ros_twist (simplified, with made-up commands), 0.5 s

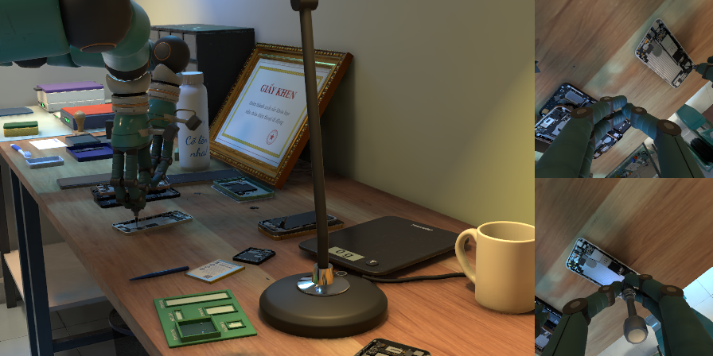R 502 -83 57, 0 0 -100, -68 -73 0, 3, tips 0 -9 145, 12 9 146, -12 13 145. L 562 49 56, -29 -12 -95, -70 -65 29, 0, tips 0 6 145, 12 -4 146, -12 -3 146. Base. Camera 172 -1256 391, 43 87 -25, 90 -45 -2

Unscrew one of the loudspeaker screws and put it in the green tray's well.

right_twist: {linear: {x: 0.000, y: 0.000, z: -0.006}, angular: {x: 0.00, y: 0.00, z: 0.00}}
right_gripper: {position: 0.000}
right_thumb: {thumb_x: 0.000, thumb_y: -0.005, thumb_z: 0.002}
right_index: {index_x: 0.000, index_y: 0.006, index_z: 0.002}
right_middle: {middle_x: 0.000, middle_y: 0.006, middle_z: 0.002}
left_twist: {linear: {x: 0.000, y: 0.000, z: 0.000}, angular: {x: 0.00, y: 0.00, z: 0.00}}
left_gripper: {position: 0.000}
left_thumb: {thumb_x: 0.000, thumb_y: 0.000, thumb_z: 0.000}
left_index: {index_x: 0.000, index_y: 0.000, index_z: 0.000}
left_middle: {middle_x: 0.000, middle_y: 0.000, middle_z: 0.000}
cmd_vel: {linear: {x: 0.000, y: 0.000}, angular: {z: 0.000}}
